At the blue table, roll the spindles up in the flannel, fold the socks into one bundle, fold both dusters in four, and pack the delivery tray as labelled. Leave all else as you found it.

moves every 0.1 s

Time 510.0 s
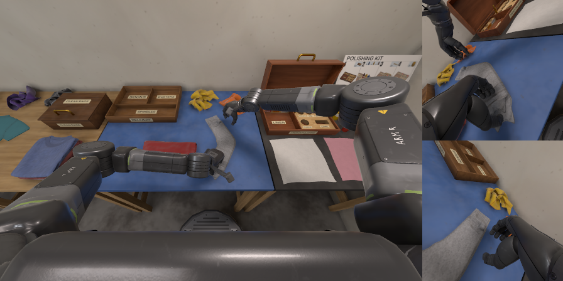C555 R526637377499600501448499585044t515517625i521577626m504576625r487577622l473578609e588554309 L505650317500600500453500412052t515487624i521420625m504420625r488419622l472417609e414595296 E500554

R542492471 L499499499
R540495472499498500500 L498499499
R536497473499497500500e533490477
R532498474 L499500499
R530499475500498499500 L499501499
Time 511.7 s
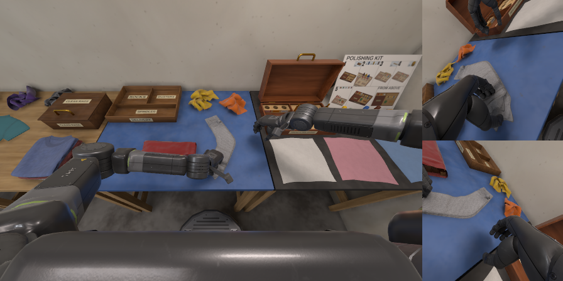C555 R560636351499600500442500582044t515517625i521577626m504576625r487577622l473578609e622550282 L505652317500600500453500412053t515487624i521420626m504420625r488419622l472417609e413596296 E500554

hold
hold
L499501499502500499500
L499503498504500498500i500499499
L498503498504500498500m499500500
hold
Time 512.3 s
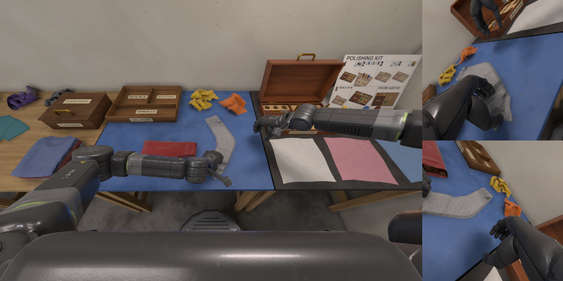C555 R560636351500600500442500582044t515517625i521577626m504576625r487577622l473578609e622550282 L505653317502600505453505412052t515487624i521419625m504420626r488419622l472417609e413597294 E500554

Lt500500501
L499502499
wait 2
L499503500t500498500i500503500m501503500r500503500l501503500
L499503501t500495500i500505501m501505500r500505500l501506500
L500502502t500495500m501505500r500505500
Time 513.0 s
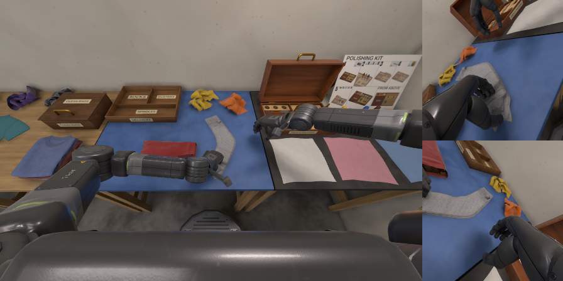C555 R560636351500600500442500582044t515517625i521577626m504576625r487577622l473578609e622550283 L505652317502600504453505412050t515486625i521421625m504422626r488421622l473420609e413597295 E500554

L500502503i500505500m500505500r500505500l500505500
L500502503t500495500i500506500m500505500r500505500l500505500
L500502503i500506500m500505500r500505500l500505500
L500502503t501495500i500505500m500505500r500505500l500505500
L500502502t501495500i500506500m500505500r500505500l500505500
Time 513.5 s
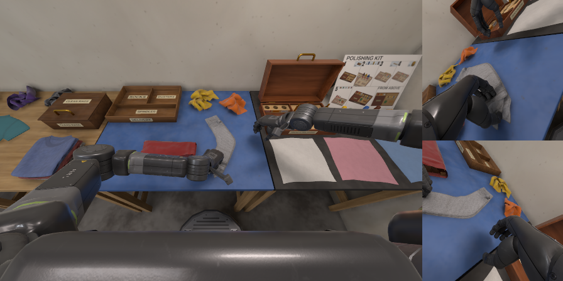C555 R560636351499600500442500582044t515517625i521577626m504576625r487577622l473578609e622550282 L506652318502600504453505412039t514482625i521428626m504429625r488428622l473428609e413597295 E500554

L500502502t501495500i500506500m500505500r500505500l500505500
L500502502t500494500i500506500m500505500r500505500l500505500
L500502502t500494500i500507500m500505500r500505500l500505500
L500502502t500494500i500507500m500505500r500505500l500505500
L500503502t500494500i500507500m500505500r500506500l500505500
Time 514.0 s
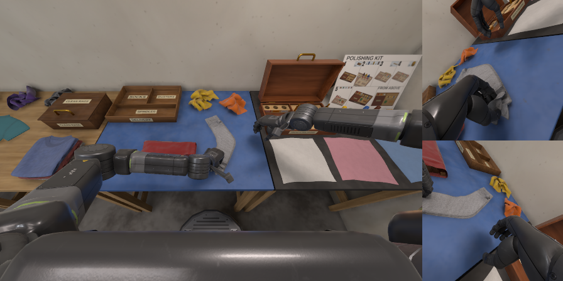C555 R560636351499600500442500582044t515517625i521577626m504576625r487577622l473578609e622550282 L507652320502600505453505412023t515475625i521437626m504437625r488437622l473436609e414597295 E500554

L500503502500500500500t500494499i500508499m500505500r500506500l500505500
L500502502t500494499i500508499m500505500r500506500l500505500
L500503502t500494500i500508499m500505500r500506500l500505500
Lm500505500r500506500l500505500
L499503500t500495500i500506499m500504500r500506500l500505500
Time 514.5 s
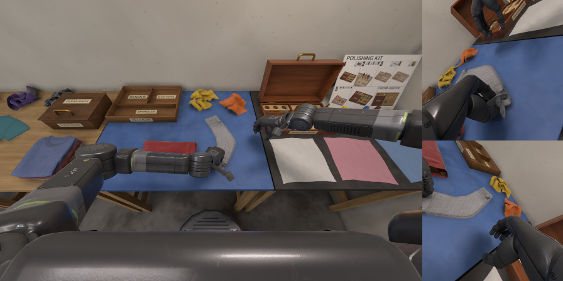C555 R560636351500600500442500582044t515517625i521577626m504576625r487577622l473578609e622550282 L507652322503600505453506412008t514468625i521446626m504445625r488446622l472444609e415597296 E500554

Lt501493499i500506499m500504500r500506500l500505500
Lt501493499i500505499m500504500r500505499l500505500
Lt501493499i500500499m500504500l500504500
Lt501497499m500505500
Lm500505500r500501500
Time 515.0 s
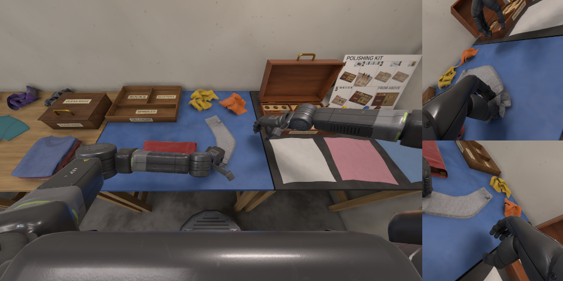C555 R560636351500600500442500582044t515517625i521577626m504576625r487577622l473578609e622550282 L507652322503600505453506412002t514465625i521447625m504449626r487452621l472450609e415597296 E500554

Lt502489497i499506499m500502499
L498503498t502480494i499510497m500503498
Lt503473490i498514495m500504497
Lt503473490
Lm501506497
Li500514494
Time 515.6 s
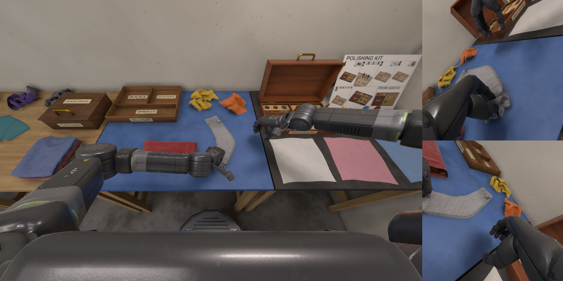C555 R560636351500600500442500582044t515517625i521577626m504576625r487577622l473578609e622550283 L507652322503600505453506412000t513463625i519448626m503449625r487453621l472451609e415597296 E500554

hold
hold
R499499500 L498499500
L498495500500499500500
L499491501
L500487501499499500500
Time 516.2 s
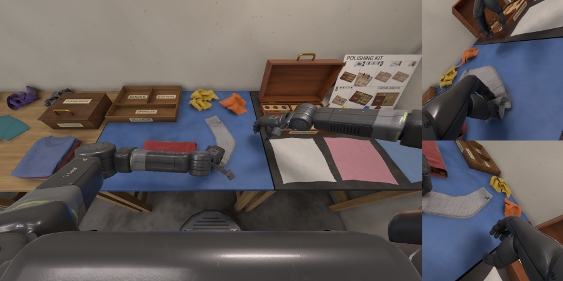C555 R560636351500600500442500582044t515517625i521577626m504576625r487577622l473578609e622550282 L507650322502600505454505411000t513463625i518448626m504448626r487453621l472451609e415596296 E500554

L500485502499499500500
L500484503500498500500
L500481507500496500500
L500479512499494500500
L500478517499494501500e507487511
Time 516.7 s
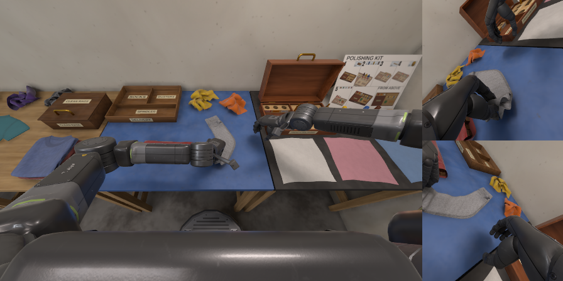C555 R560636352500600500442500582044t515517625i521577626m504576625r487577622l473578609e622550282 L508641326502600503460504408000t513463625i518448626m504448626r487453621l472451609e416593299 E500554

L500479522499493501500e509486512
L501481526498490501500e512489511
L501484529498487501500e516492510
L501487531498486500500e517493509
L501491530498487500500e517494508
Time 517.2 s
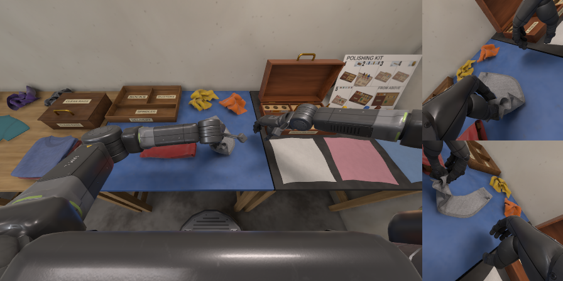C555 R560636351500600500442500582044t515517625i521577626m504576625r487577622l473578609e622550282 L508633341500600500480500402000t513463625i518448626m504448626r487453621l472451609e423587304 E500554

L500495519499492500500
hold
L498499499501499500500
hold
hold
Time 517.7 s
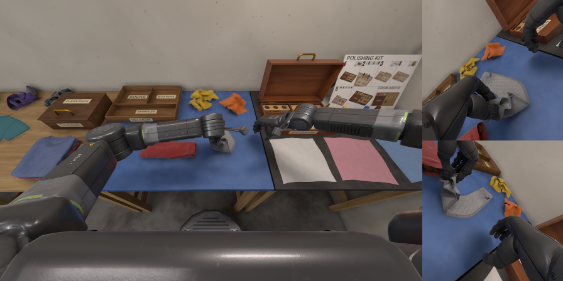C555 R560636351500600500442500582044t515517625i521577626m504576625r487577622l473578609e622550282 L508632345500600500485500401000t513463625i518448626m504448626r487453621l472451609e426586306 E500554

hold
hold
hold
L498499499
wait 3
L501499511499496500500
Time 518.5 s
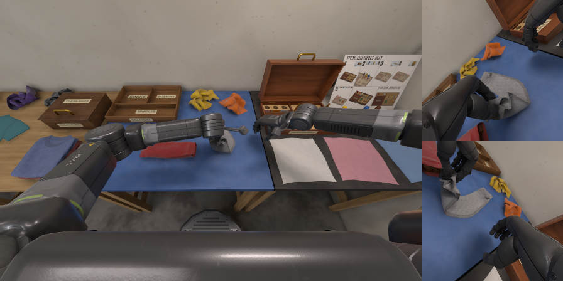C555 R560636351500600500442500582044t515517625i521577626m504576625r487577622l473578609e622550282 L508632345500600500485500401000t513463625i518448626m504448626r487453621l472451609e426587305 E500554

L502498523498492501500
L501501529498489501500
L500504528498489500500
L499507526498489500500
L498509526499489500500
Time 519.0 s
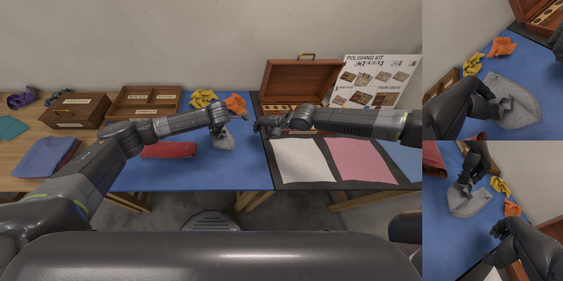C555 R560636351500600500442500582044t515517625i521577626m504576625r487577622l473578609e621550282 L509634358500600495503495400000t513463625i518448626m504448626r487453621l472451609e434586307 E500554

L498512529498489499500e521497503
L498515530497489499500
L497516530498488499500
L496518525498489500500
L496515519498491500500
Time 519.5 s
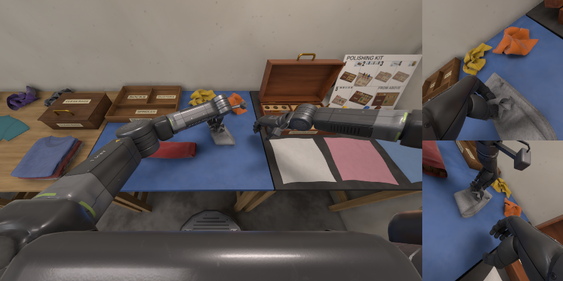C555 R560636351500600500442500582044t515517625i521577626m504576625r487577622l473578609e621550282 L508642373502600490522490403000t513463625i518449626m504448626r487453621l472451609e447585308 E500554

L497511514499494499500e518495501
L498509511499496499500e515492502
L498508509499496499500e515493501
L498506506499496500500e514495500
L498504503499497500500e511496500
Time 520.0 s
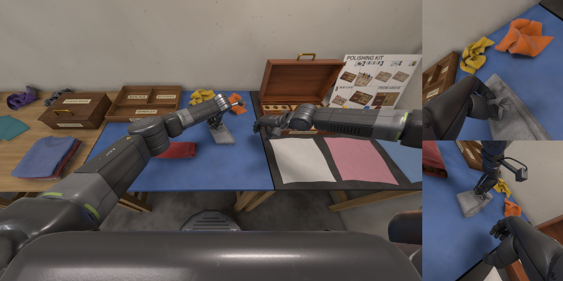C555 R559636351500600500442500582044t515517625i521577626m504576625r487577622l473578609e622550282 L507648380504599487532486406000t513463625i518449626m504448626r487453621l472451609e456582308 E500554

L498502501500498500500e506498500
hold
hold
hold
hold
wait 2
